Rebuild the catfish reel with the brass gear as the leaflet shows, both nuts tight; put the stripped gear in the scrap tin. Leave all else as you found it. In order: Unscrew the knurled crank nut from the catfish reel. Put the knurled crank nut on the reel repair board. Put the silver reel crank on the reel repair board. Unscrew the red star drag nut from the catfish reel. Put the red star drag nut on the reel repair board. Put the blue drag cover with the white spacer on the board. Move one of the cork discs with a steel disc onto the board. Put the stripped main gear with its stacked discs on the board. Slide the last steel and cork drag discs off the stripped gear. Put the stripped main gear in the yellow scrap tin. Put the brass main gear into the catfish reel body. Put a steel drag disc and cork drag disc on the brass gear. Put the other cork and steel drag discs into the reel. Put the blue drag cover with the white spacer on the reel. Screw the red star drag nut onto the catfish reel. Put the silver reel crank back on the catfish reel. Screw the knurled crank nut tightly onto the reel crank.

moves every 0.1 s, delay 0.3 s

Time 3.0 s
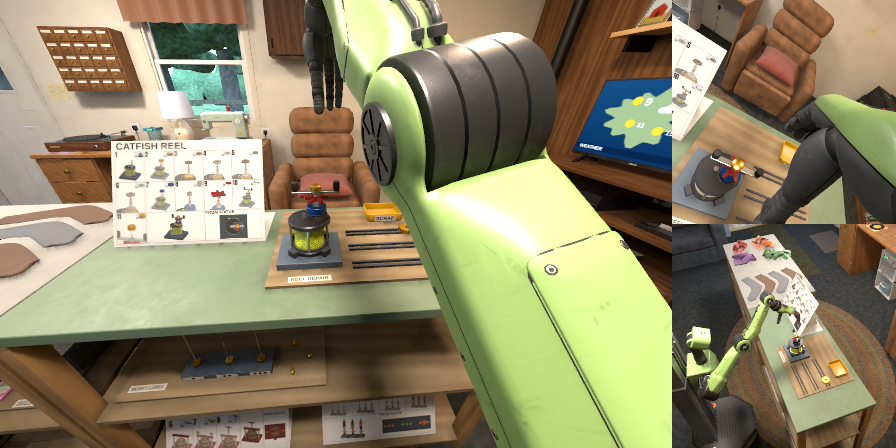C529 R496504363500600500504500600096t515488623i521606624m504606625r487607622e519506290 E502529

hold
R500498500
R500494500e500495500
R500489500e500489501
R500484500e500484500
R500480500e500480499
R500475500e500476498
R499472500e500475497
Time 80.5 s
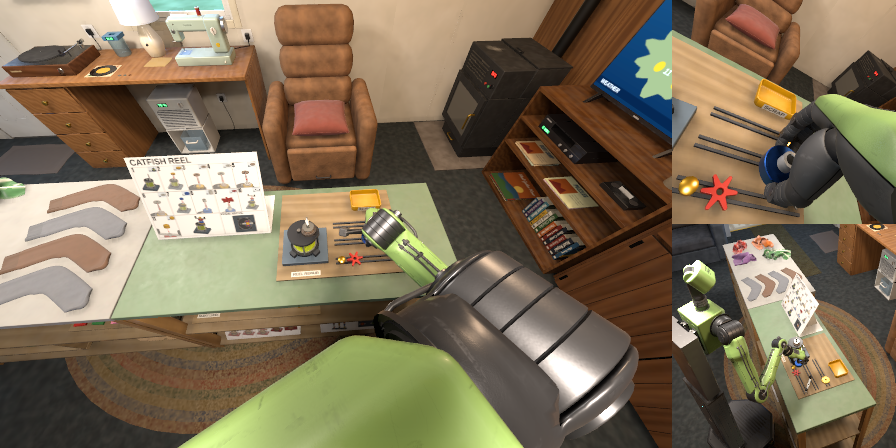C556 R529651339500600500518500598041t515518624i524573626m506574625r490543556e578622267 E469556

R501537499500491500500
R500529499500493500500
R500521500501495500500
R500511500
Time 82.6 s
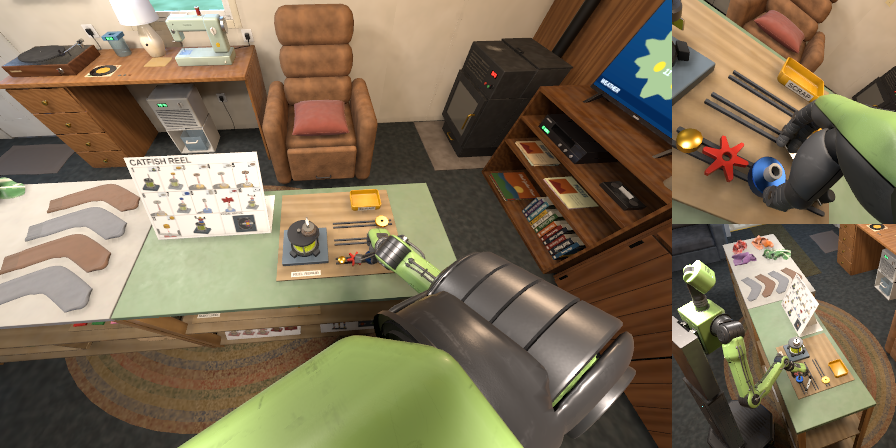C556 R533670338500600500504500600047t515516624i524577625m506579625r490540565e583620258 E469556

R476452506500501499500t500499500
R467459508500494500500
R460468509500487500500
R458478510500483500500
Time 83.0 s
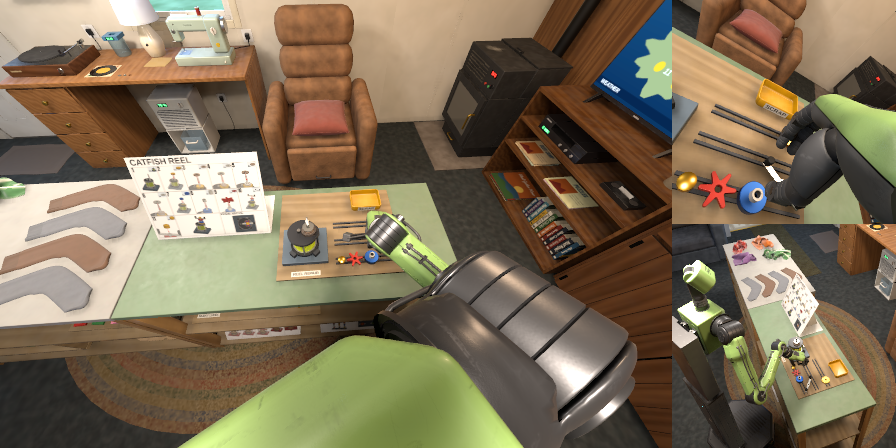C556 R527648340500600501516498599042t515519624i524576625m506577625r490540566e580621267 E469556

R458487510501482500500
R457493510501481500500
R456496509501481500500
R454499510501482501500
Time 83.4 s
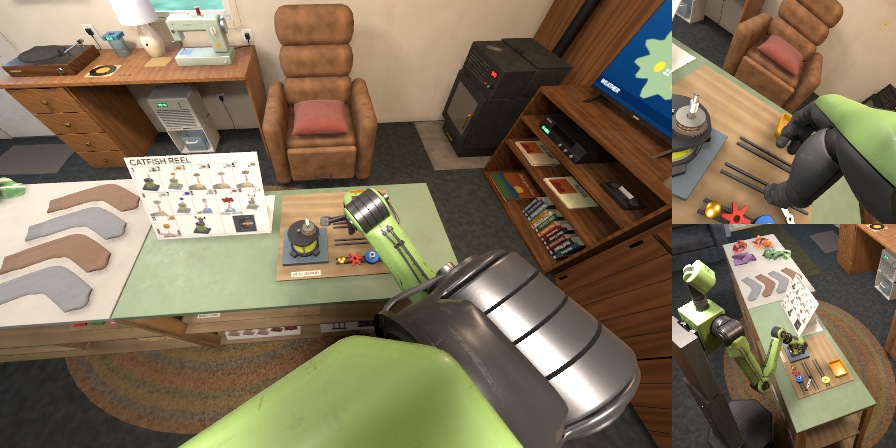C556 R511636344500600502496498600044t515517624i524576626m506577625r490540566e559629276 E469556

R454501510500483501500
R460502508500486501500
R470502506501489501500
R483501503
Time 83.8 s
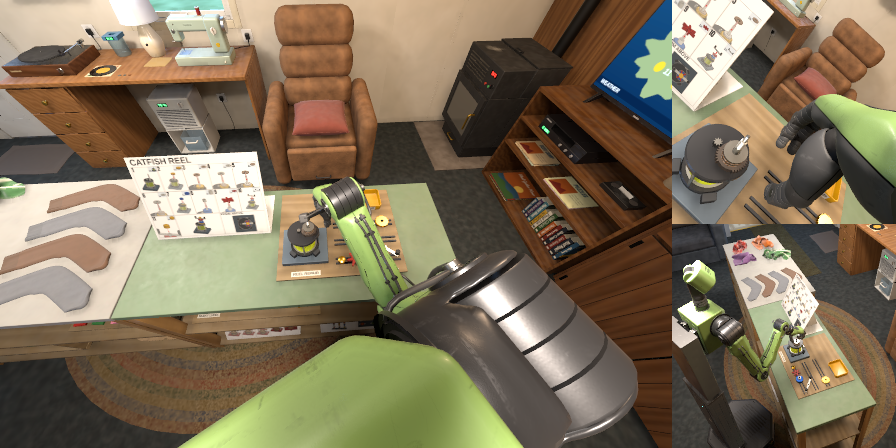C556 R491635349499600503468497595044t515517624i524576626m506577625r490540566e538632279 E469556

R494500500500498501500
hold
R500500500500500500500
R500502500
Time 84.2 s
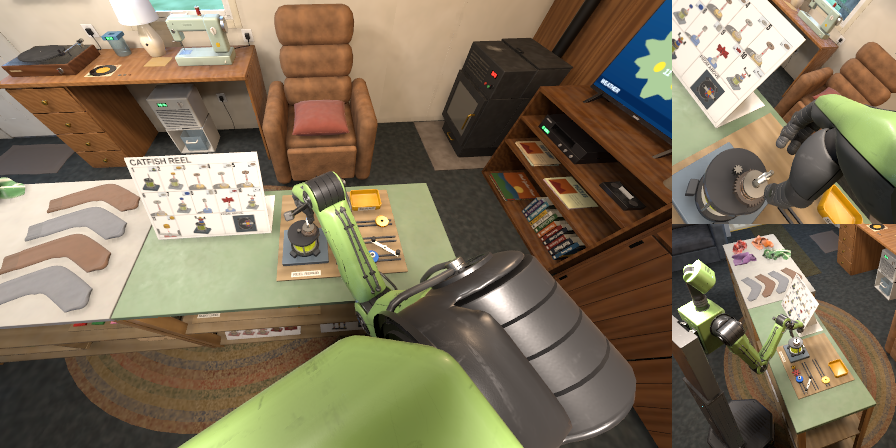C556 R481635351498600503456497590044t515517624i524576626m506577625r490540566e525631280 E469556

R501511500
R501521499
R501528499
R501532500
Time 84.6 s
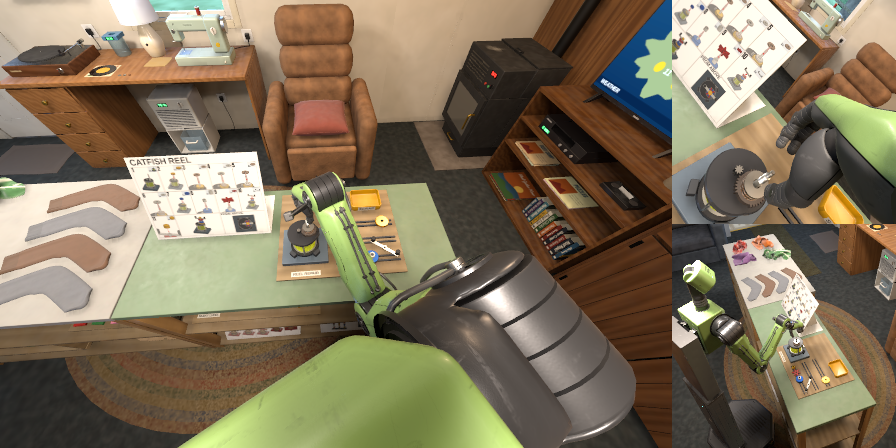C556 R480636351498600503456497590044t515517624i524576626m506577625r490540566e525631280 E469556

R500529500
R500522500501499500500t500504500i500495500m500496500
R500512499t500505500m500495500
R500505499500500500500i500494500m500495500
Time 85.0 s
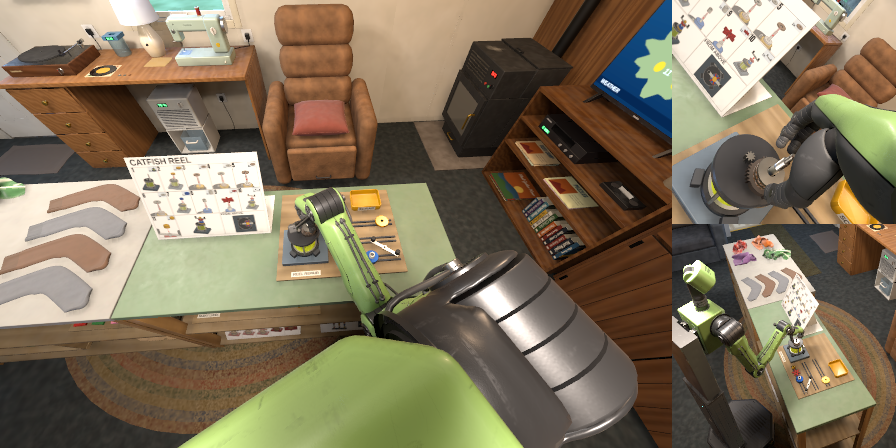C556 R481649351498600503456497590044t515517624i524576626m506577625r490540566e528633274 E469556

R500501500t500504500i500496500m500495500
Rt500501500i500498500m500499500
Rt500506499i499497499m500498499r500500498
Rt500508498i499496499m500498499r500500497
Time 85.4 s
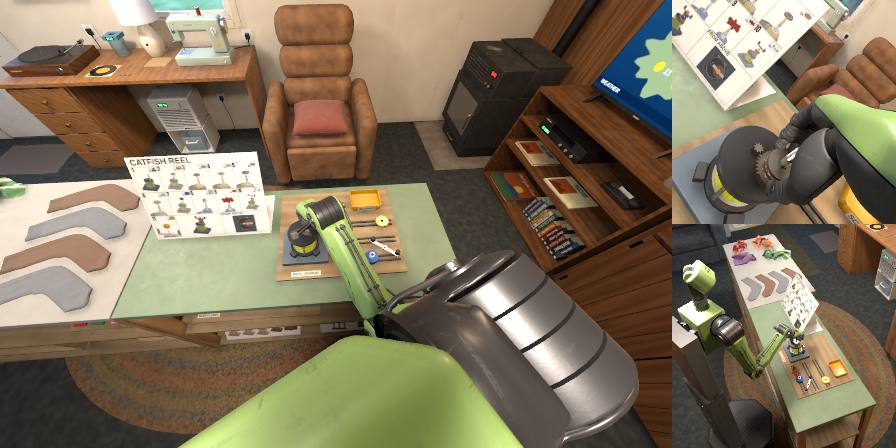C556 R481653351498600503455497589035t515522624i524571626m506572625r490540566e530634272 E469556

Rt500504499i500498499m500499499
Rt500505500i500497500m500498500r500500497
Rt500506499i500496499m500497499r500500497
Rt501507499
Ri499496499m500497499r500500497
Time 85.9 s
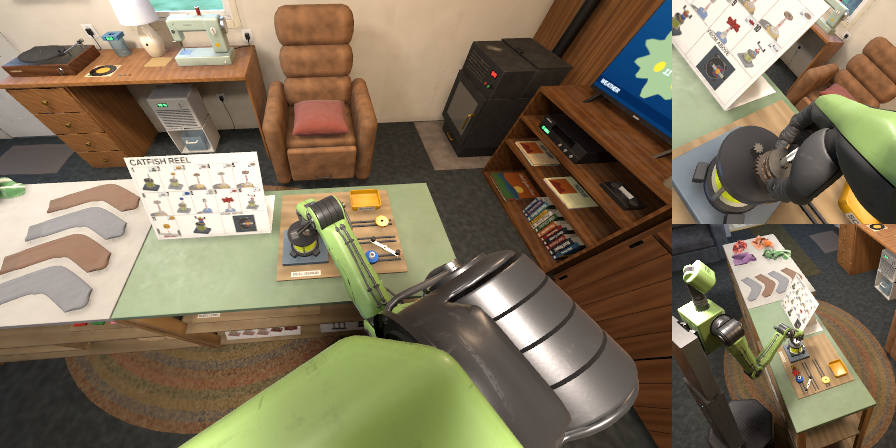C556 R481653351498600503455497589031t515524624i524569625m506571625r490540564e530634272 E469556

Rt501508498i499495499m500496499
Rt500509498r500501497
R500499500
R500496500r500501498
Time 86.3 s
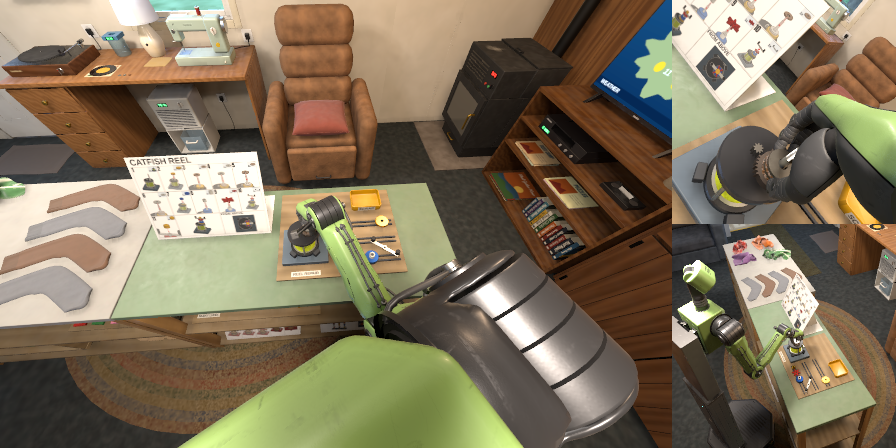C556 R481653351498600503455497589031t515524624i524569625m506570624r490540561e530634272 E469556

R500490500r500501498
R500484500m500496499
R500478500t501510498i499494499r500501499
R500473500m500495499r500501499
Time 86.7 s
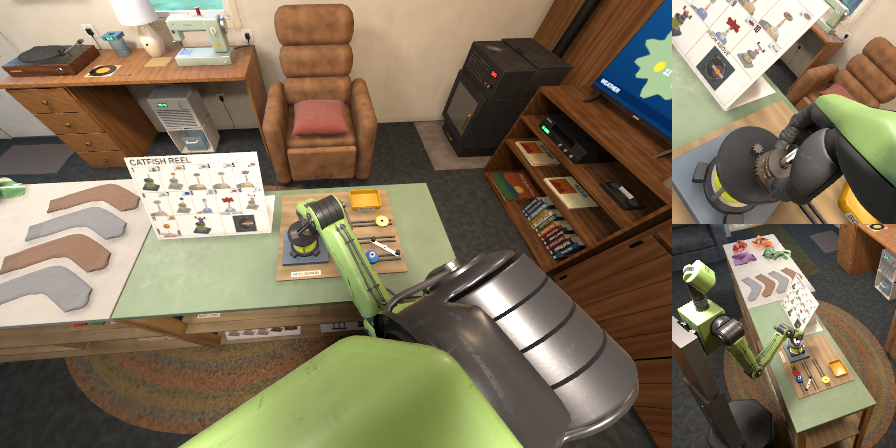C556 R481653351498600503455497589030t515524624i524569625m506570625r490541558e530634272 E469556

R500473500
R500475500500501500500r500501500
R500484500t501511498
hold
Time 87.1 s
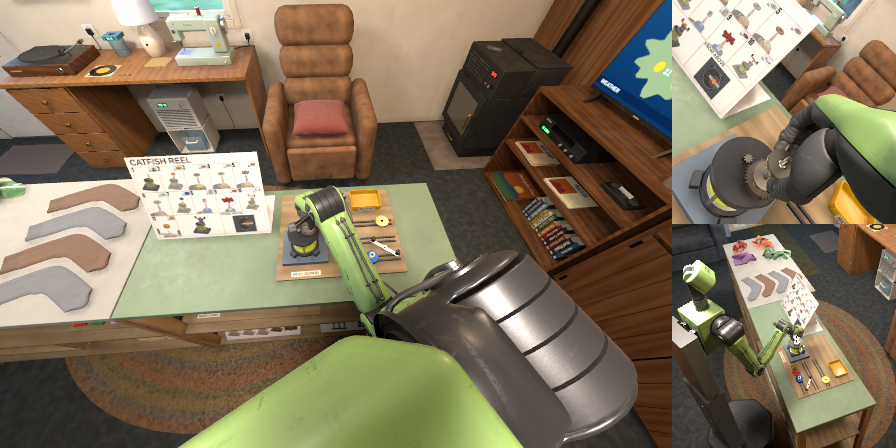C556 R481644351499600503455496589030t515524624i524568625m506570625r490542556e528633275 E469556

hold
hold
R511499502500505500500
R524498503500510500500
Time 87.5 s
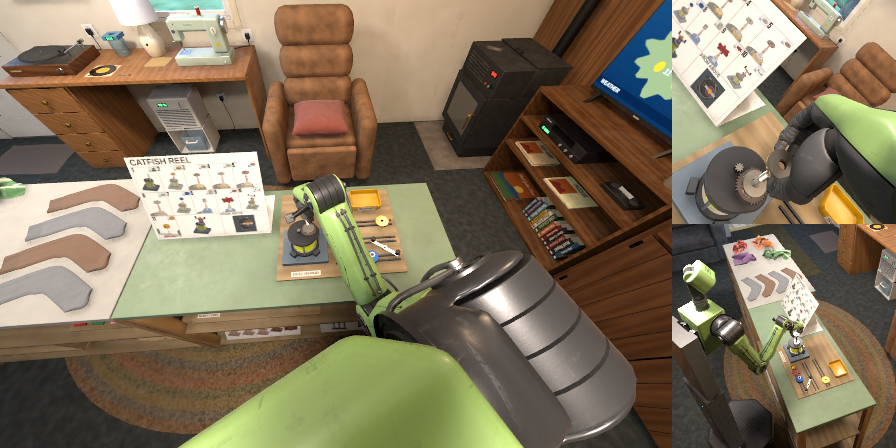C556 R481636351498600503456496590030t515524624i524568625m506570625r490543556e526632279 E469556

R533498504500514500500
R538498505500516500500
R539500505500517500500
R539503505499517499500
